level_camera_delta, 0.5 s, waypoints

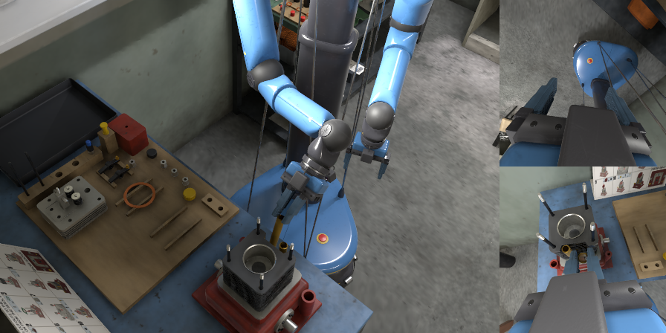R 97 1008 666, -51 67 -53, -73 -1 69, 19. L 366 1196 962, 0 100 0, -94 0 35, 94. Base. Camera 2040, 2 78 63, 100 -2 0

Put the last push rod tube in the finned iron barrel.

R496516490500500499481 L499501500500500500500 B501500500
